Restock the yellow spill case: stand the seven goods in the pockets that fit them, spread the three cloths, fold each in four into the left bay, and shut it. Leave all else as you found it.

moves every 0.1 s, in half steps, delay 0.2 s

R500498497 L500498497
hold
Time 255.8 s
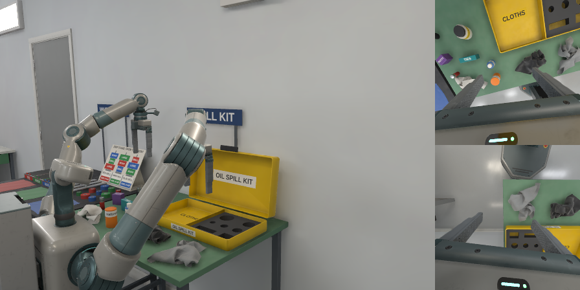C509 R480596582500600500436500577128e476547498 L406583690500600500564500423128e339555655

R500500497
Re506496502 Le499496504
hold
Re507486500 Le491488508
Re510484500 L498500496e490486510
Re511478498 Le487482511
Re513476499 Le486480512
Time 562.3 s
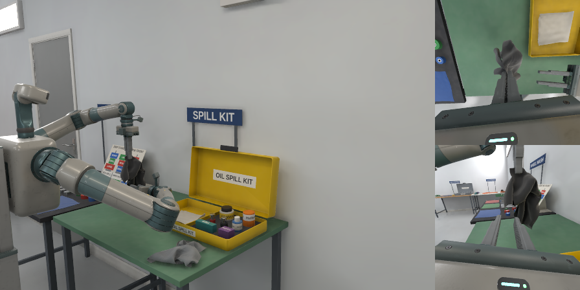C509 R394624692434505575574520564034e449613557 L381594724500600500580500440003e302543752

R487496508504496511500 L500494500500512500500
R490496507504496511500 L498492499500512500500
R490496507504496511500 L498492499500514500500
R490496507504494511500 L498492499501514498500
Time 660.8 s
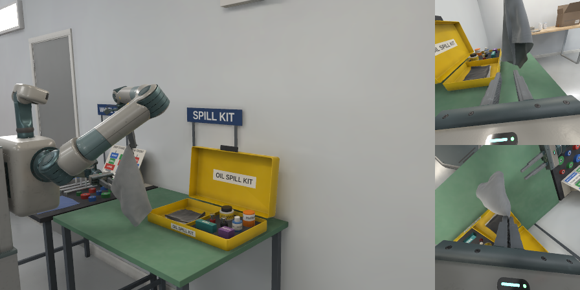C509 R399571679506593536497464593003e440512582 L363633717573521435433500426031e230614750

hold
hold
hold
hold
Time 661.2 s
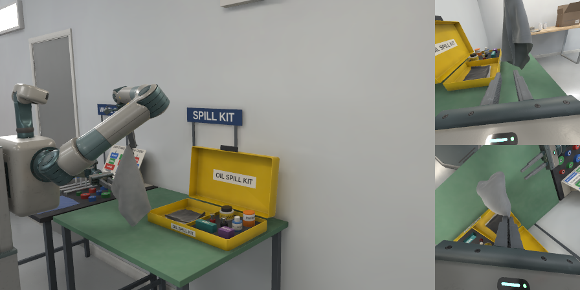C509 R399571679506593536497464593003e440512582 L363633717573521435433500426031e230614750

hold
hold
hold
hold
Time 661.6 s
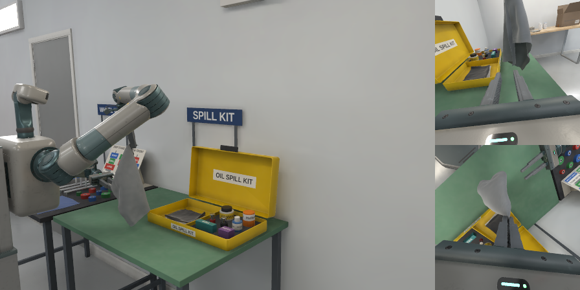C509 R399571679506593536497464593003e440512582 L363633717573521435433500426031e230614750

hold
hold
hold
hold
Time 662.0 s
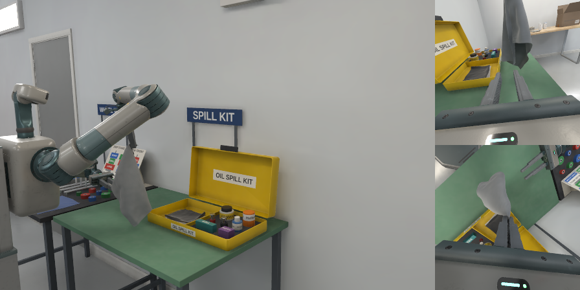C509 R399571679506593536497464593003e440512582 L363633717573521435433500426031e230614750

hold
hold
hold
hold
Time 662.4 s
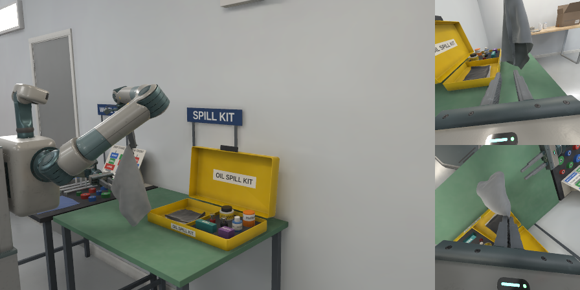C509 R399571679506593536497464593003e440512582 L363633717573521435433500426031e230614750

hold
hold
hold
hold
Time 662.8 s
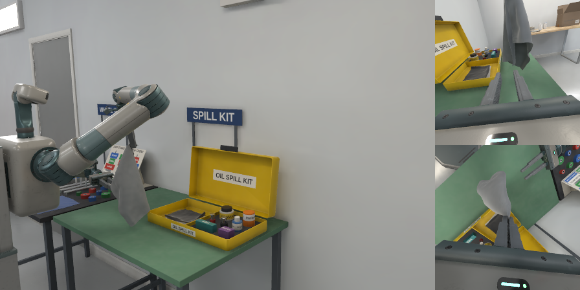C509 R399571679506593536497464593003e440512582 L363633717573521435433500426031e230614750

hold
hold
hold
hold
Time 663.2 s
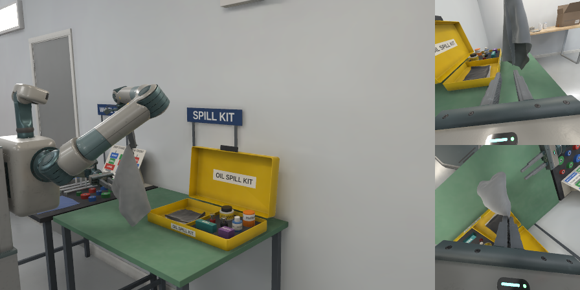C509 R399571679506593536497464593003e440512582 L363633717573521435433500426031e230614750

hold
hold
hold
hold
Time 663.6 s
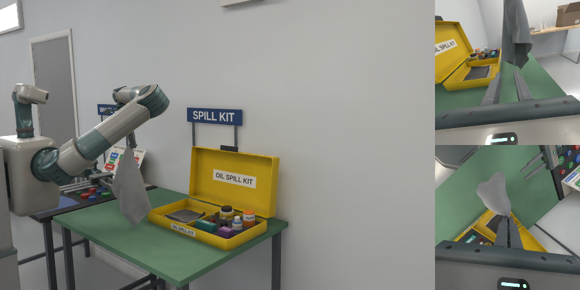C509 R399571679506593536497464593003e440512582 L363633717573521435433500426031e230614750

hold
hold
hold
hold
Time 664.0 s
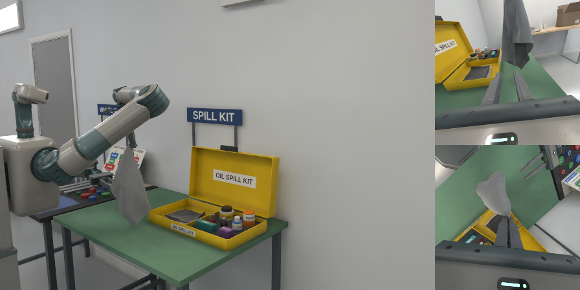C509 R399571679506593536497464593003e440512582 L363633717573521435433500426031e230614750

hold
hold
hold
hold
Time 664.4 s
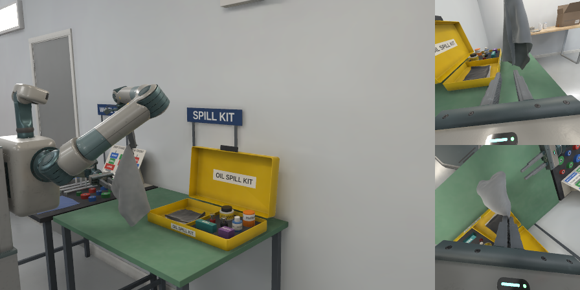C509 R399571679506593536497464593003e440512582 L363633717573521435433500426031e230614750

L500498497500500500506
L502492491498500499500
L503486482498500496515
L505474469495500494500
R500498497 L508464456493500492514
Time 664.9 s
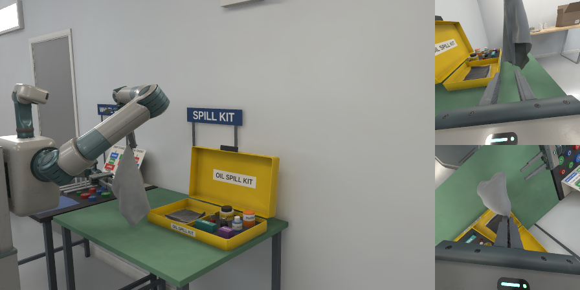C509 R399571679506593536497464593003e440512582 L363633717573521435433500426037e230614750

L508456449492500491500e504502501
L509454447493500490505
L508462456494500491500
L505472466495500494500
